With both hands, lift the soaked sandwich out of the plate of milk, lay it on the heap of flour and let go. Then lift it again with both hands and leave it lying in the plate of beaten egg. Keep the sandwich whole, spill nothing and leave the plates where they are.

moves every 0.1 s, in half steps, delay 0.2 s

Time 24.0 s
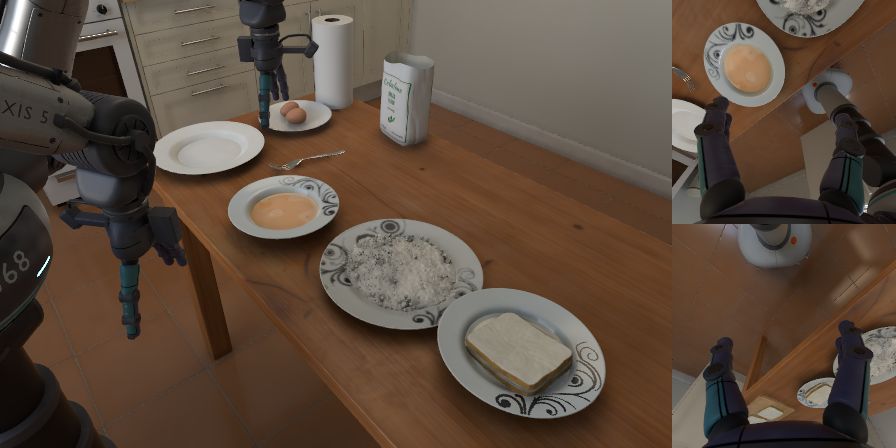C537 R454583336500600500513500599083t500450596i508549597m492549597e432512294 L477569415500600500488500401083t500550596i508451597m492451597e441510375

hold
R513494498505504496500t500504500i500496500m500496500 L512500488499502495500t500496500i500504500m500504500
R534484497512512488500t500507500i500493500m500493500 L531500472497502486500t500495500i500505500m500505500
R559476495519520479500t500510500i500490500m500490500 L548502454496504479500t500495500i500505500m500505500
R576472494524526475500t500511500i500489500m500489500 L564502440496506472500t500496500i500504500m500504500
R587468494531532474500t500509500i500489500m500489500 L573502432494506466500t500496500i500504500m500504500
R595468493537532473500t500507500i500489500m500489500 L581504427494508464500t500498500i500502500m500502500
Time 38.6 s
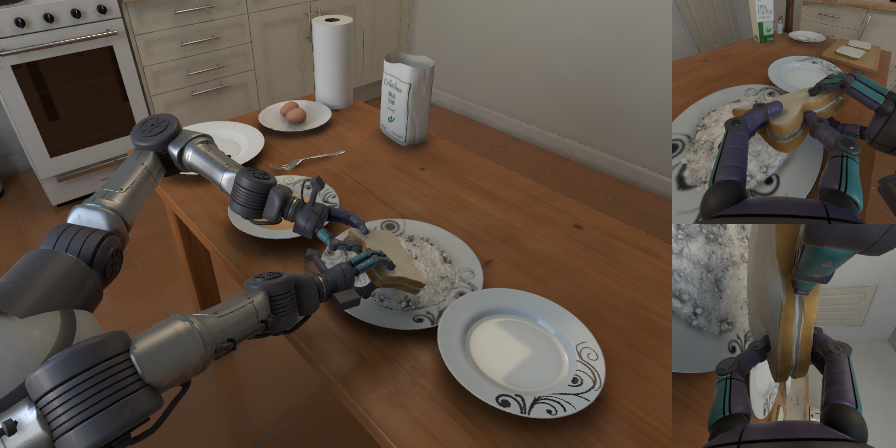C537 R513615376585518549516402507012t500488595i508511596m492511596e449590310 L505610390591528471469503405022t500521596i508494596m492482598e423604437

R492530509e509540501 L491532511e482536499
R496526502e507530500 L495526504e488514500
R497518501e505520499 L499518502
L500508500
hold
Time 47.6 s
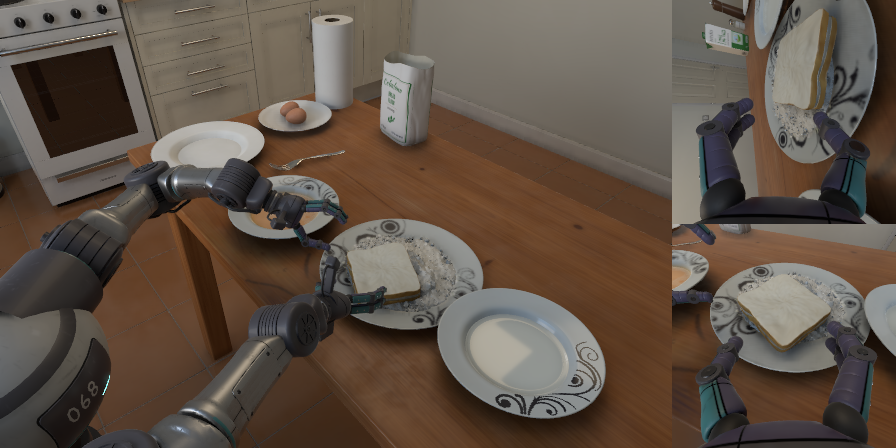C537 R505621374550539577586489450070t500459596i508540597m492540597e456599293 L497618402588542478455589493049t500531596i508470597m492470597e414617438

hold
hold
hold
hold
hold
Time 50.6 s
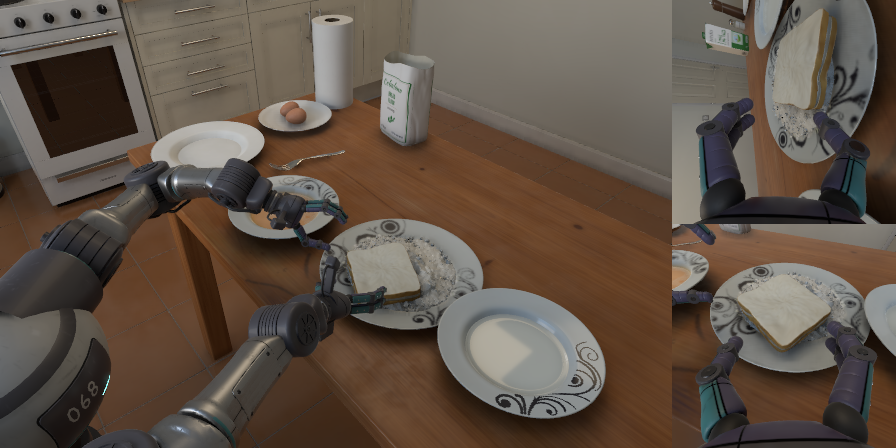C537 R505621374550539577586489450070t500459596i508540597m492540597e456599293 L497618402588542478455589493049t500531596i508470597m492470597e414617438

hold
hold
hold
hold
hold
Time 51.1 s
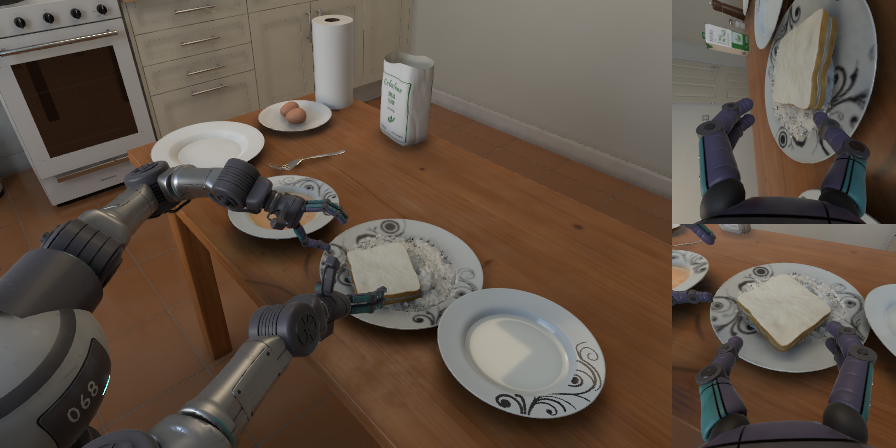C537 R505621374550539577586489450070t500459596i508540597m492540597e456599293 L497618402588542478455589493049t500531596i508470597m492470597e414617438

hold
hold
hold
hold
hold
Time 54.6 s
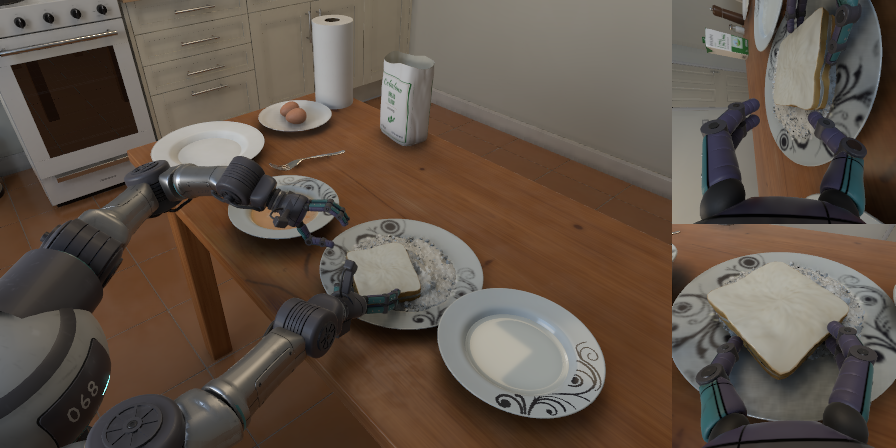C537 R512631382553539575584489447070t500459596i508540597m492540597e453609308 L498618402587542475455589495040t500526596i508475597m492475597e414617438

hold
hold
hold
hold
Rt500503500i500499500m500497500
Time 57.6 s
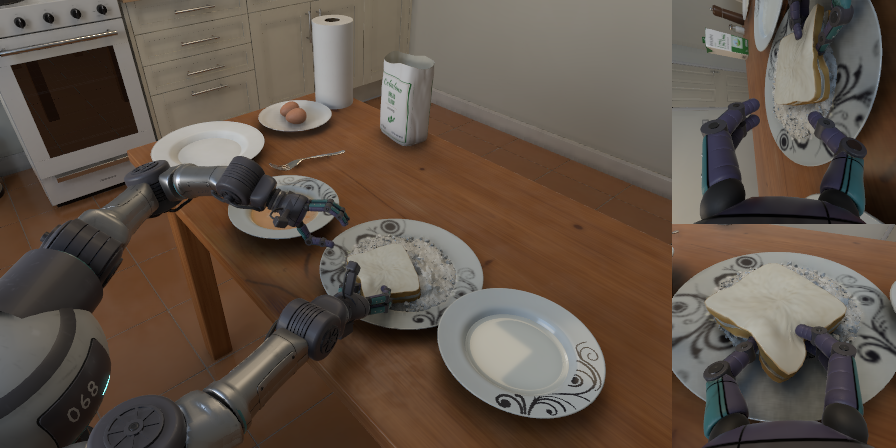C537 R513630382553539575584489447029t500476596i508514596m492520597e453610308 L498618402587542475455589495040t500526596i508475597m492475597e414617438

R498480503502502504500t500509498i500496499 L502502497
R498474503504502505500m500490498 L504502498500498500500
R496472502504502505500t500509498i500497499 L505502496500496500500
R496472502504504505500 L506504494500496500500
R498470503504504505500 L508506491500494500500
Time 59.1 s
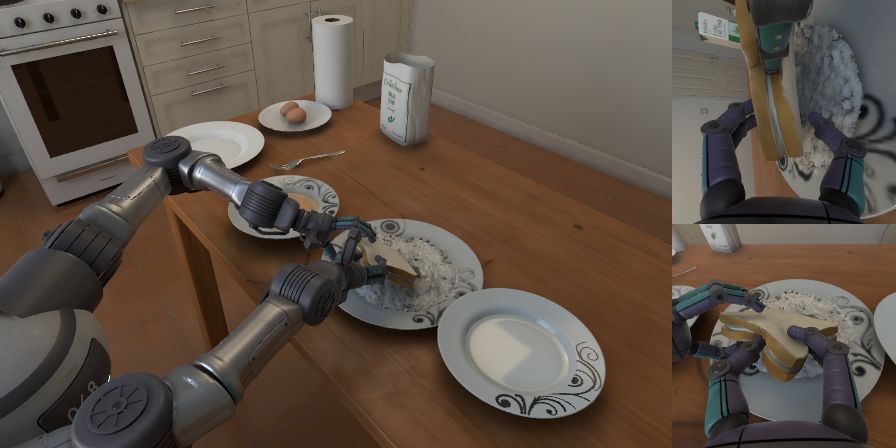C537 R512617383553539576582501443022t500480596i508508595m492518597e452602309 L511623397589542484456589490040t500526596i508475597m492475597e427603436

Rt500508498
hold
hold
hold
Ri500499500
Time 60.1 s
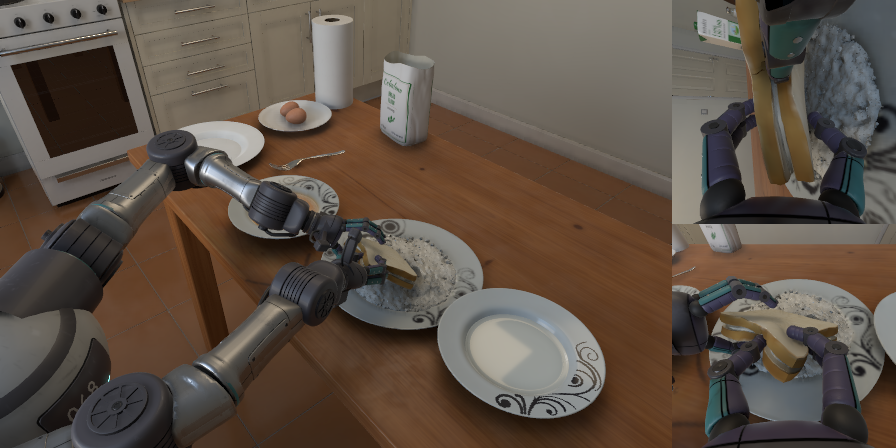C537 R512617383553539576582501443021t500481596i508508595m492518597e452602309 L512623396589542484456589490040t500526596i508475597m492475597e429601435

Ri500499500
hold
Rt500507498
hold
Rt500506499m500490498
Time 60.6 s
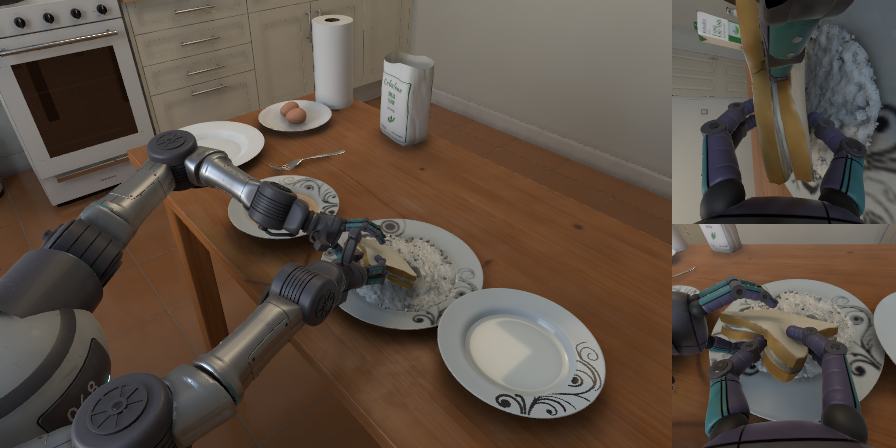C537 R512617383553539576582501443020t500481596i508507595m492517597e452602309 L512623396589542484456589490040t500526596i508475597m492475597e429601435

Ri500501500m500491498
Rt500505499
Rt500505499i500501501m500492498
Rt500504499i500502501
Rt500503499m500493498
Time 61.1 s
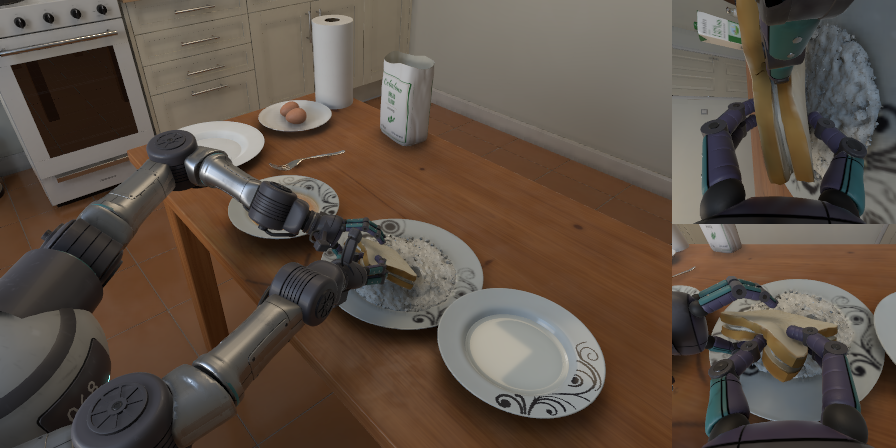C537 R512617383553539576582501443021t500480596i508508595m492517598e452602309 L512623396589542484456589490040t500526596i508475597m492475597e429601435

hold
hold
Rt500507499i500499500m500491498
Rt500510498i500497499m500489497
Ri500496499
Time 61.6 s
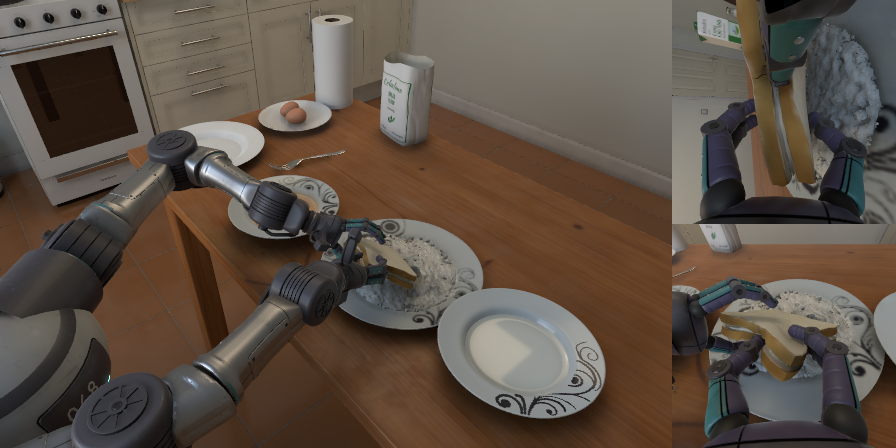C537 R512617383553539576582501443023t500479596i508509596m492518598e452602309 L512623396589542484456589490040t500526596i508475597m492475597e429601435

Ri500498499
Rt500506498m500491498
Rt500505499i500501501 Lt500497500i500503500m500503500
Rt500503499i500502501m500492498 Lt500493500i500507500m500507500
Ri500502501m500493498 Lt500490500i500510500m500510500
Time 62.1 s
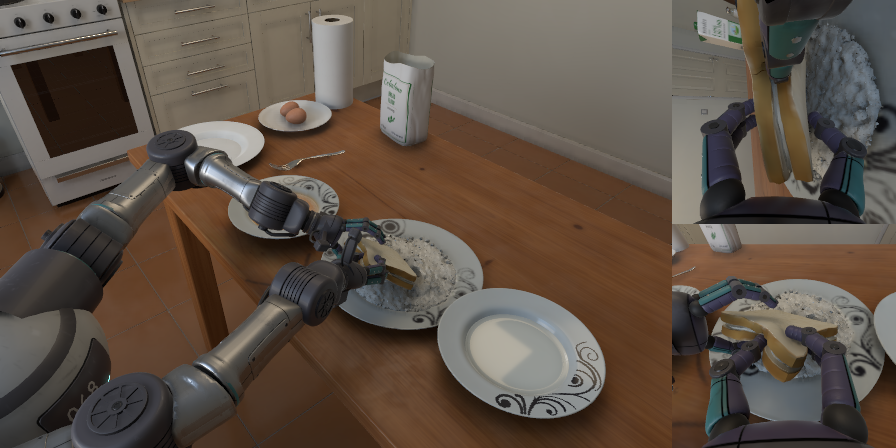C537 R512617383553539576582501443020t500481596i508507595m492517598e452602309 L512623396589542484456589490040t500526596i508475597m492475597e429601435

Rt500503499 Lt500489500i500511500m500512500
Ri500502500 Lt500496499i500504499m500503499
Rt500503499 Lt500499500i500501500m500501500
Rt500505499i500501500 Lt500497500i500504500m500501500
Rt500507499i500498500m500490498 Lt500495500m500504500
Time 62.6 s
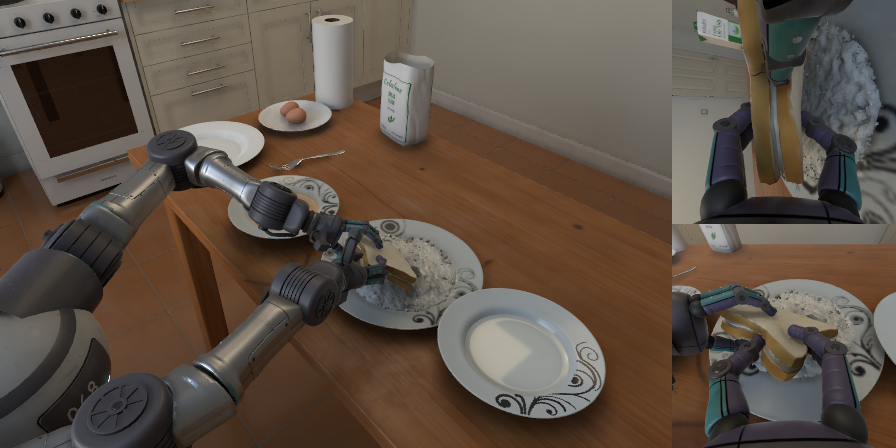C537 R512617383553539576582501443024t500478596i508509596m492518598e452602309 L512623396589542484456589490023t500519596i508484597m492484596e429601435

Rt500510498i500496499m500489497 Lm500504500
Lt500496499i500504499m500502500
Rt500507498i500499499m500490497 Lt500491497i500508497m500505498
Rt500505499i500501500m500491498
Rt500504499i500502501m500492498
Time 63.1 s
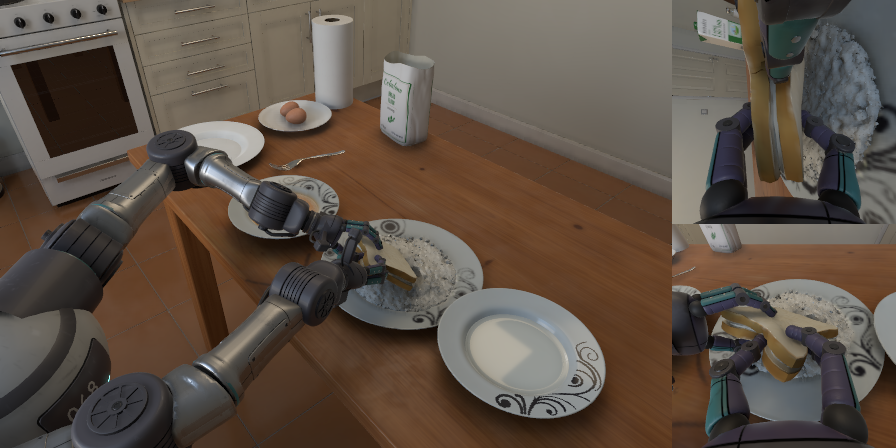C537 R512617383553539576582501443020t500481596i508507595m492517598e452602309 L512623396589542484456589490018t500516596i508486597m492487597e429601435

Rt500503499i500502501m500493498 Lm500504499
Ri500502501
Rt500503499
Rm500493498
Rt500505499
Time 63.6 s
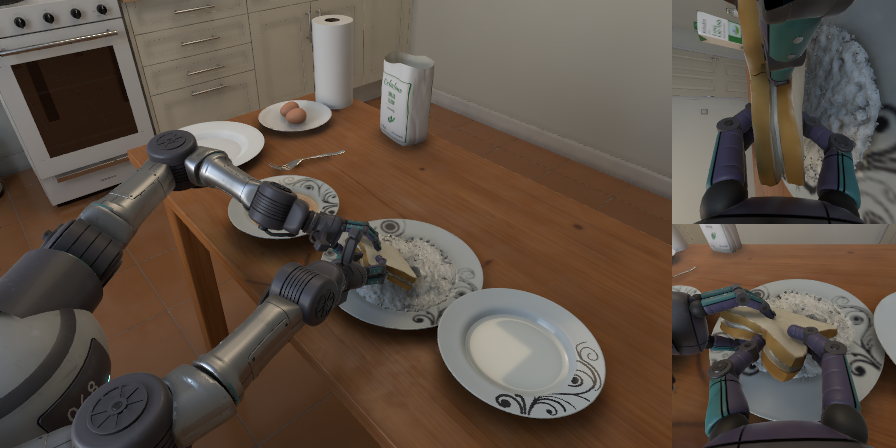C537 R512617383553539576582501443023t500479596i508509596m492517598e452602309 L512623396589542484456589490014t500514596i508488596m492490596e429601435

R498496499502500497500t500507499i500499500m500491498 L498496499501500498500
R498490499506500494500t500509498i500498499m500490497 L497488501506502494500
R495482501511500490500 L495476501511502490500t500494498i500505499
R491474499516502484500t500507499m500491498 L492464502515502483500
R486472501517500482500t500505499i500501500m500492498 L489460503518502481500
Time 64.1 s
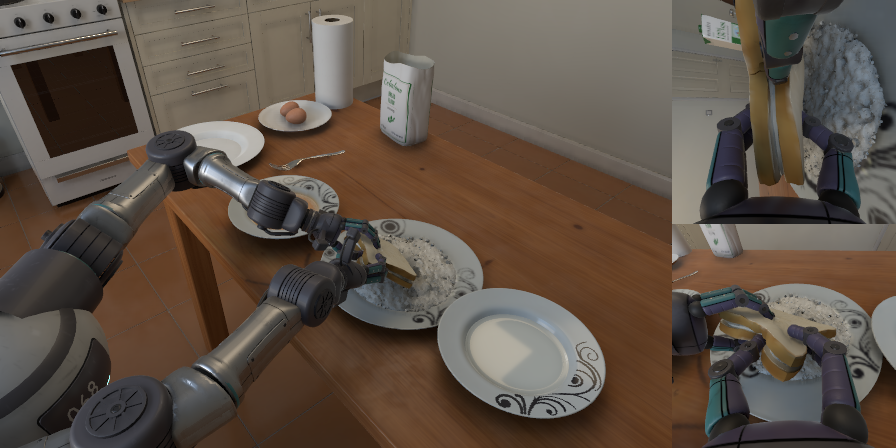C537 R511615383554533577582499443021t500480596i508508596m492517598e453601307 L512620397591539485460591494013t500513596i508489596m492490596e428602435

R479476504516496484500t500504499m500493498 L485466505516498484500t500494498
R478482506514498488500t500504499 L482474508512496488500i500505498
R479488511507498492500t500503500i500502501m500493499 L477486515506494494500
R474494524502494497500m500493499 L470496527503490499500t500494498
R468500539500490500500t500505499i500501500 L462500540500488500500
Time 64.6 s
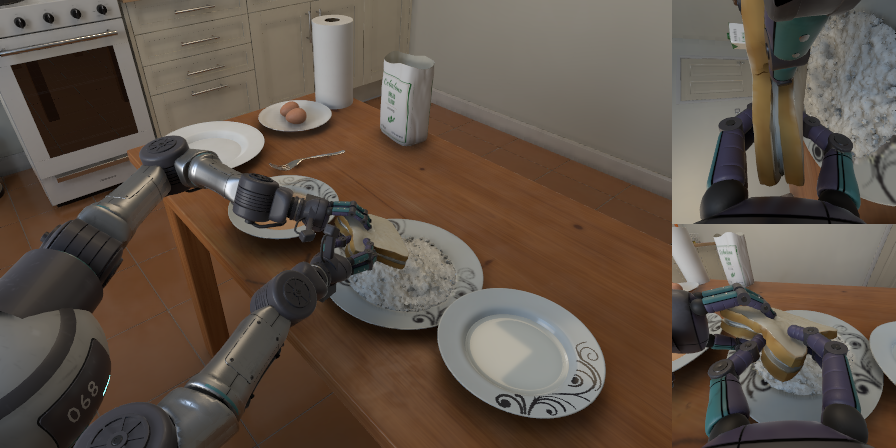C537 R506609385556516581582496443023t500479596i508509596m492517598e455604302 L508612399595528491472596505012t500513595i508490596m492490596e423606437

R467502543500488500500t500505499 L460502544500490500500
R472500539498490499500m500493498 L465502540500490500500
R481498528498494499500t500504499 L476500528
R490498513i500501501 L488498512500498500500
L498498503
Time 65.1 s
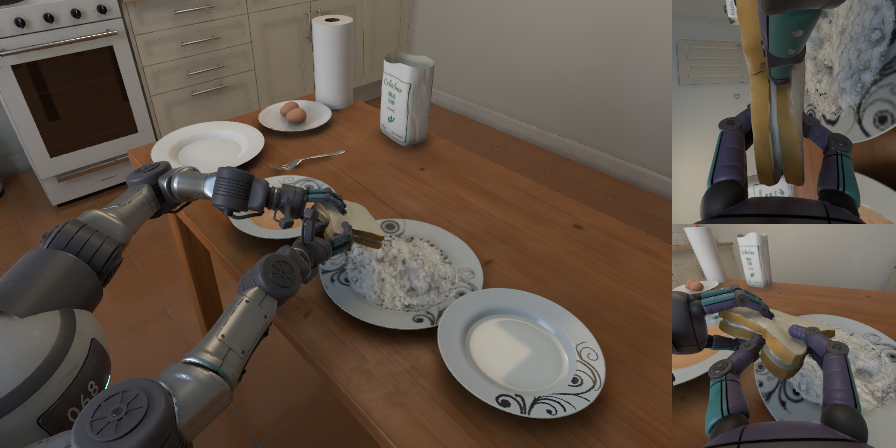C537 R498609395549516586587495451024t500478597i508509596m492518598e452602309 L498612409596529500471596503011t500513595i508490596m492490596e414619438

Rt500506499i500499500m500492498 L500500500
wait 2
R500500500t500505499i500501500m500493498
Rt500499499i500509501m500501499
Rt500492499i500519501m500511499
Rt500489500i500522501m500514499
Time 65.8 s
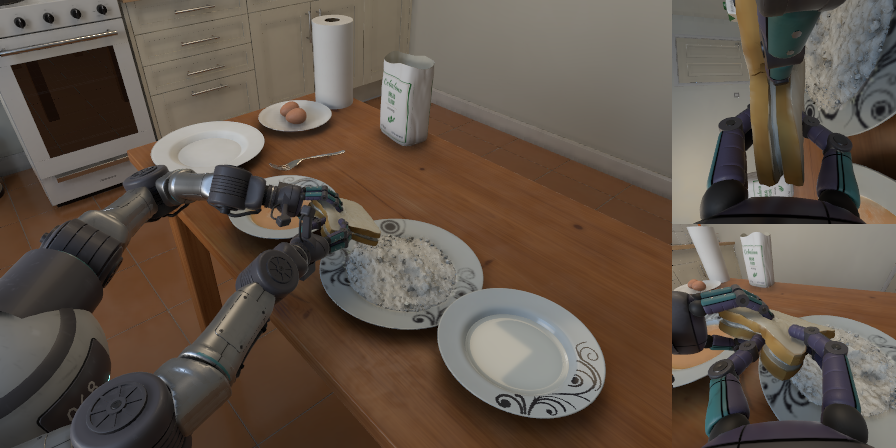C537 R498609396549516586587495451025t500478597i508511596m492518598e452602309 L498612410596529500471596503011t500512595i508490596m492490595e413619438

Rt500490500i500517500m500514499
Rt500494500m500510499
Rm500504499 Li500504499
hold
Rm500499500
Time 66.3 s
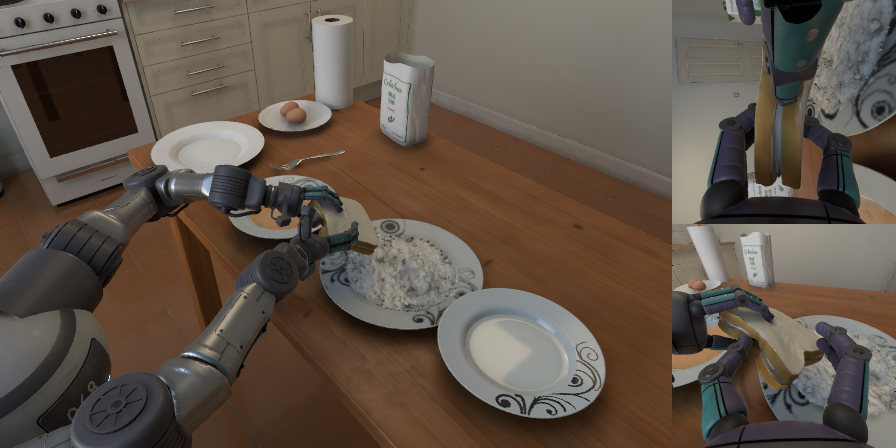C537 R498609396549516586587495451055t500467596i508532597m492534597e452602309 L498612410596529500471596503011t500512595i508491596m492490596e413619438

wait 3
Li500503499
Lm500502500
R499498497 L497498501500498500500t500496499
R498498496 L493498508500496500500
R494496490 L483498520499492497500
R487494478 L467498541500482493500t500497499i500502499
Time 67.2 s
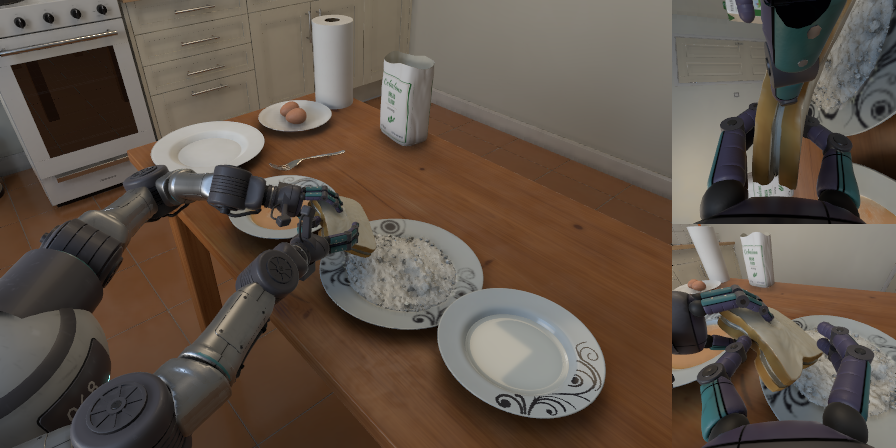C537 R498609395549516586587495451055t500467596i508532597m492533597e453602309 L498612410596529501471596503011t500512595i508491596m492490596e413620438

R483492469 L454498559500474493500i500501500m500501500
R481490465 L447498566500472493500t500498500
R478488466 L445498570499470495500m500500501
R478488466 L446502568499470497500t500499500i500501500e460544477
R479492469 L447510566498472499500e460540474
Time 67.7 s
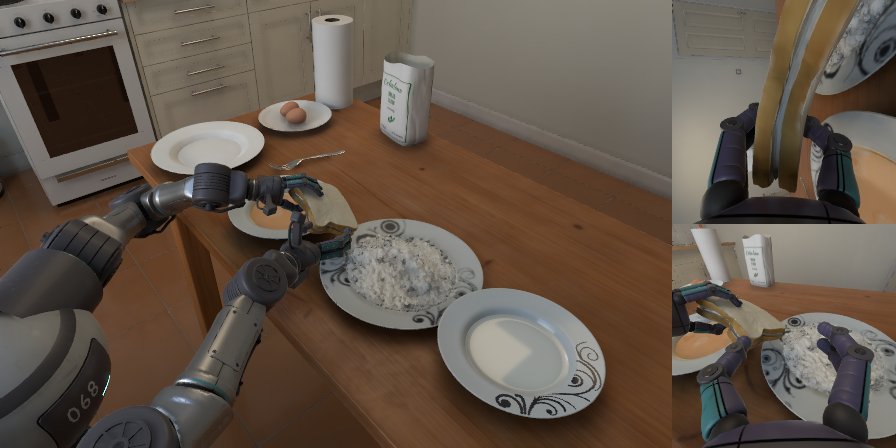C537 R494607388549516586587495451055t500467596i508532597m492533597e456604298 L487612424595523521477597497012t500513596i508490597m492490597e401632434

R476492470 L446518568498470499500t500498499m500501499
R477492472 L452522562498474499500
R484494479 L465524544500480500500e460510481
R491496488 L480526525499488502500e466494491
L492528509497496505500e475486499
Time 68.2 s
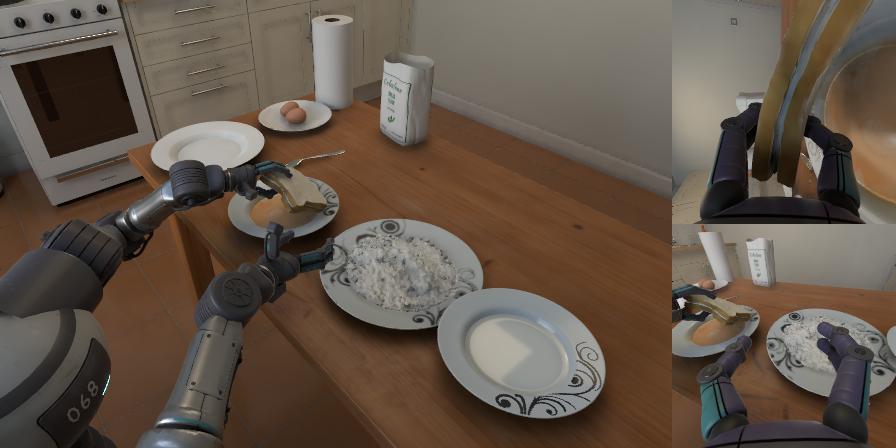C537 R488605380549516586587495451055t500467596i508532597m492533597e457604289 L473616442587523544480597490013t500514596i508490597m492489597e389639427

L498528503495498509500e484484504
L500526500494500510500
L501518498495500509500
L501508498
L500502500
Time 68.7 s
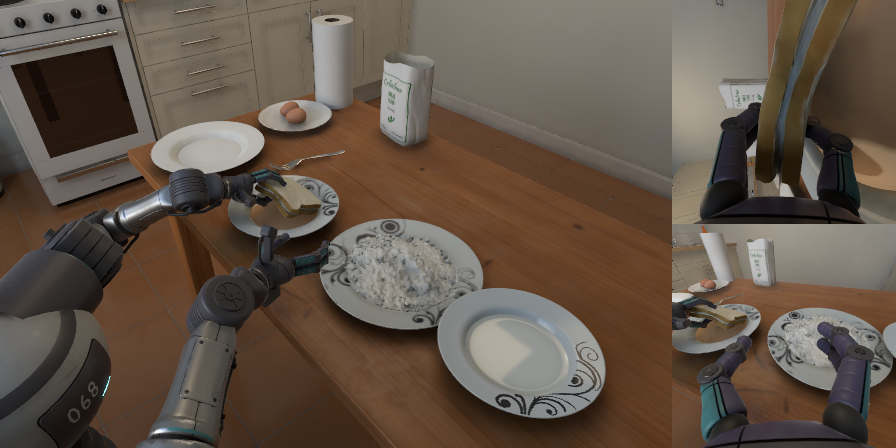C537 R488604379549516586587495451055t500467596i508532597m492533597e457604288 L471624445583531546473595485013t500514596i508490597m492489596e385636427

hold
hold
hold
hold
R501500498
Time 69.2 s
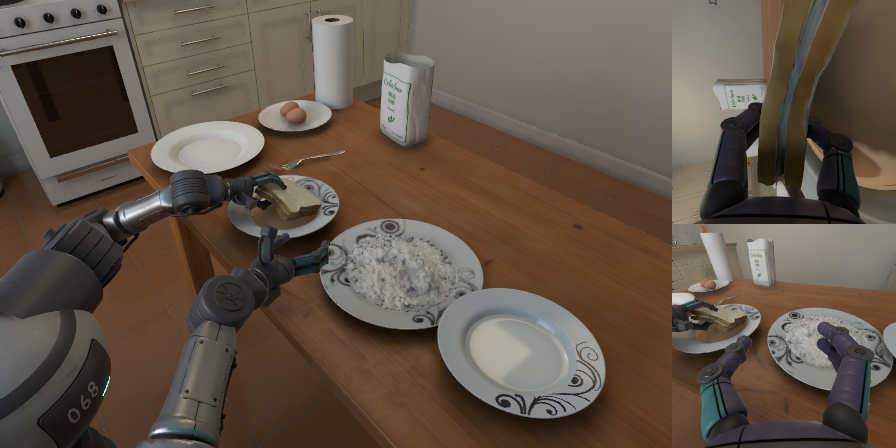C537 R488605379549516586587495451055t500467596i508532597m492533597e457604288 L471625445583531546473595485013t500514596i508490597m492489596e385636427

hold
hold
R500500500 L500502496497498505500t500498500
L501506491493496512500t500502501i500496501m500496501
L498506487490494517500t500511501i500487501m500487501
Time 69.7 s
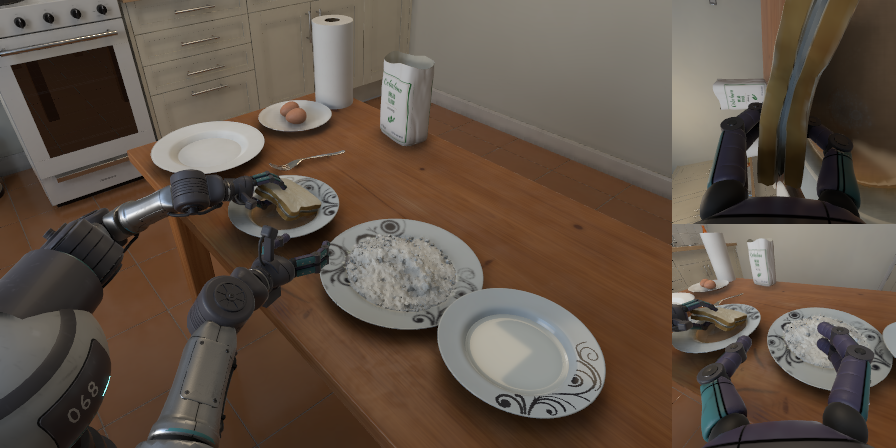C537 R488605379549516586587495451055t500467596i508532597m492533597e457604288 L471625444582533547471594484013t500514596i508490597m492489596e386636427

L497506486488494521500t500517500i500480500m500481501
L497506486487494522500t500517499i500481499m500482500
L498504487485492521500t500513498
L500502488485492521500t500509498i500494499
L502500489485492521500
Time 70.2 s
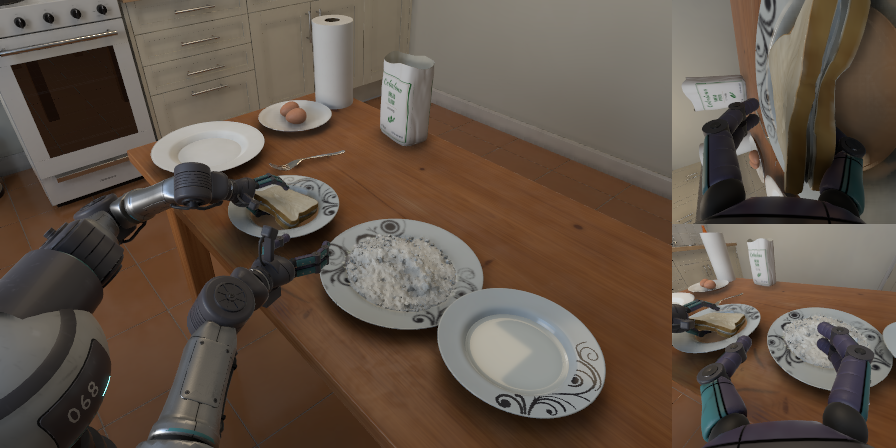C537 R488605379549516586587495451055t500467596i508532597m492533597e457604288 L470627441569555546454583469052t500533596i508470597m492470597e391630432

L501500491485492521500
L501500491485494521500t500501500
L499500490487494518500t500499500
L497498489489494514500t500498501
L495496488490494513500t500497501
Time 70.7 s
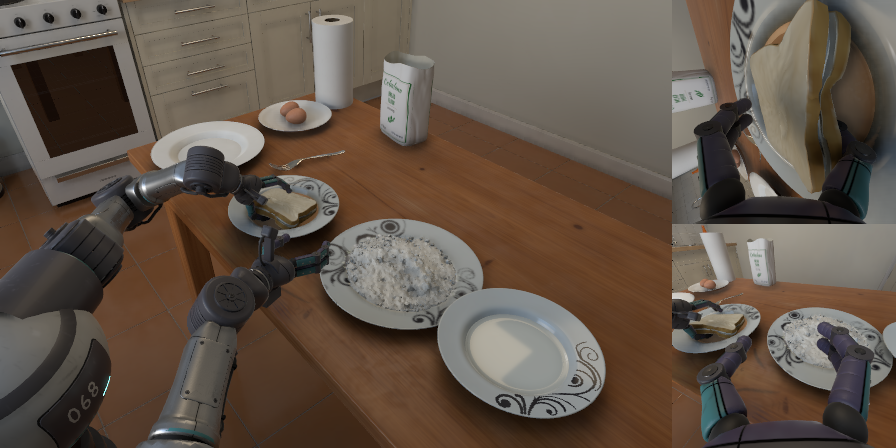C537 R488605379549516586587495451055t500467596i508532597m492533597e457604288 L470628438556572542443570457057t500537595i508469597m492468597e400623436

L493494489491496511500t500497501
L491492488493498508500t500497501
L488488486t500497500
L484480484
L482472483t500498500
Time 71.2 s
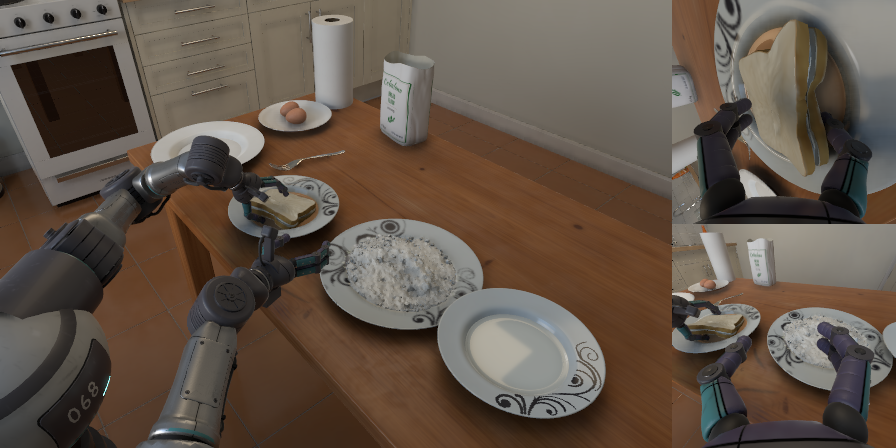C537 R488605379549516586587495451055t500467596i508532597m492533597e457604288 L467625434548579539439562450053t500533596i508469597m492468597e403621438

L481458484
L481446484
L485442486t500501500e520464505
L487442487t500501500e505450508
L487444487
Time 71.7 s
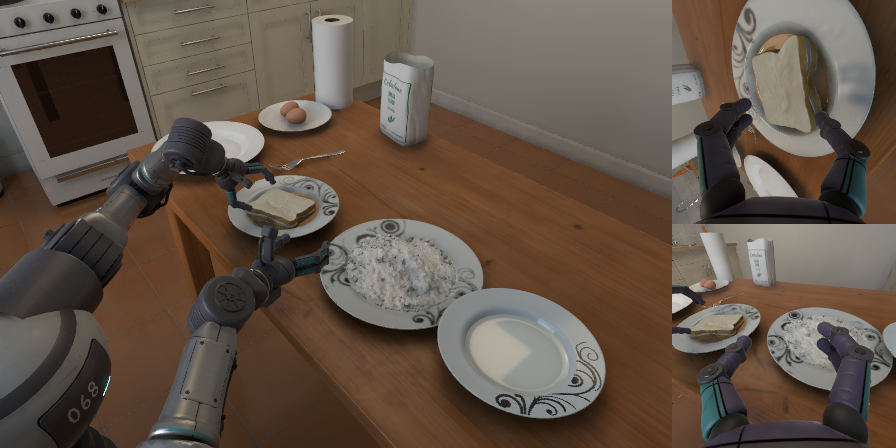C537 R488605379549516586587495451055t500467596i508532597m492533597e457604288 L462614431548579539439562451052t500532596i508469597m492468597e407616439

L490448489
Re498500499 L493458491e492452498
L497478493e494474499
Le498492499
hold
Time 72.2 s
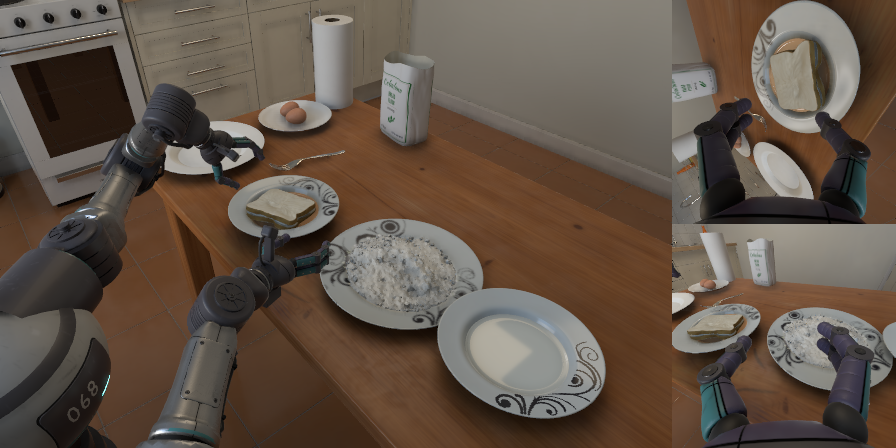C537 R488605379549516586587495451055t500467596i508532597m492533597e457604288 L460602428548579539439561451053t500532596i508469597m492468597e407604439

hold
hold
hold
hold
hold
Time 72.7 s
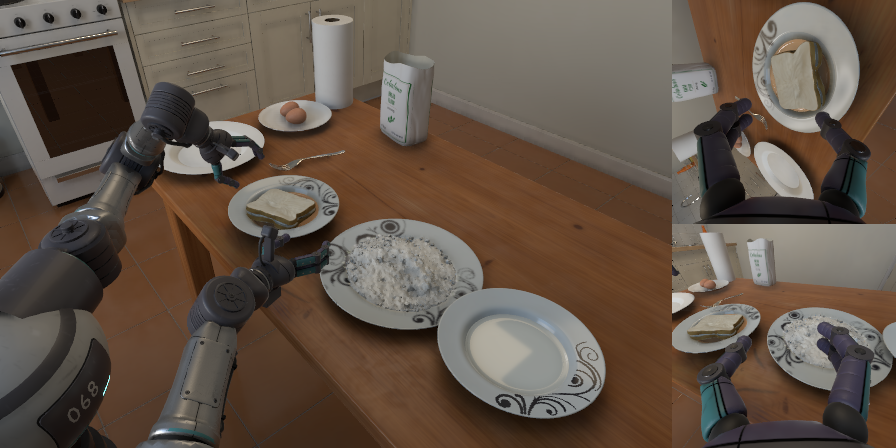C537 R488605379549516586587495451055t500467596i508532597m492533597e457604288 L460602428548579539439562451053t500532596i508469597m492468597e407604439

hold
hold
hold
hold
hold
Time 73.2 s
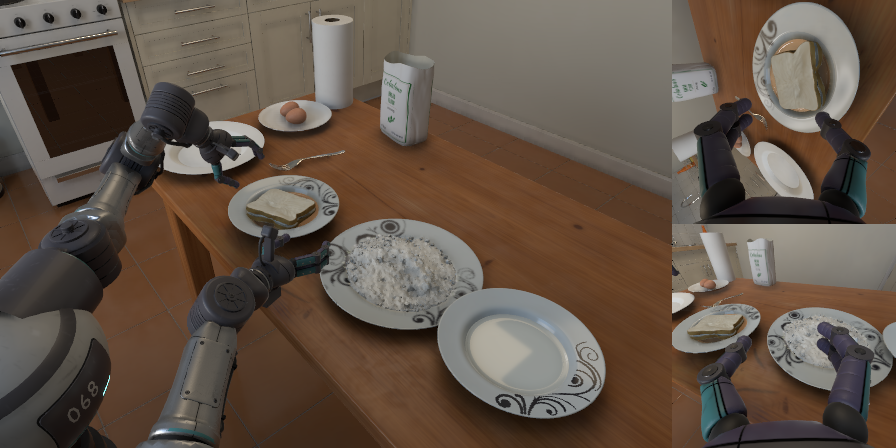C537 R488605379549516586587495451055t500467596i508532597m492533597e457604288 L460602428548579539439562451053t500532596i508469597m492468597e407604439

hold
hold
hold
hold
hold
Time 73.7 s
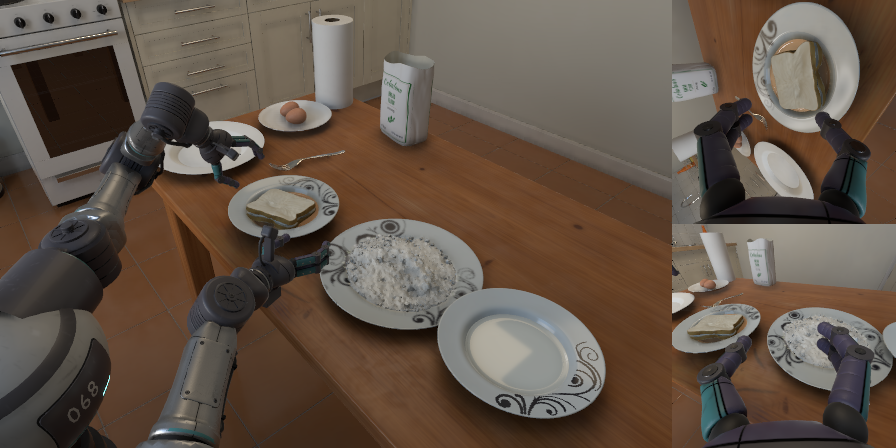C537 R488605379549516586587495451055t500467596i508532597m492533597e457604288 L460602428548579539439562451053t500532596i508469597m492468597e407604439

done
